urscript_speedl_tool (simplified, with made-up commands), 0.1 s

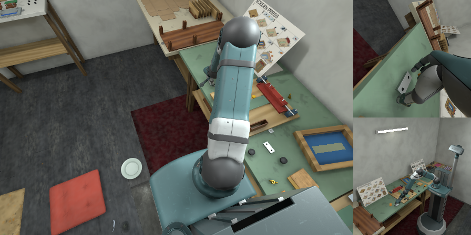R 208 761 707, 34 94 10, -30 0 95, 46, tips 15 5 124, 15 88 126, 7 44 74. Base. Camera 766, 0 87 50, 100 0 0

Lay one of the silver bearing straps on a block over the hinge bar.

speedl(in_tool([-0.002, -0.006, 0.008, 0.00, 0.00, 0.00]), a=5)
rq_move(133)
set_thumb([0.000, 0.000, 0.000])
set_index([0.000, 0.000, 0.000])
set_middle([0.000, 0.000, 0.000])
set_base([0.000, 0.000, 0.00])
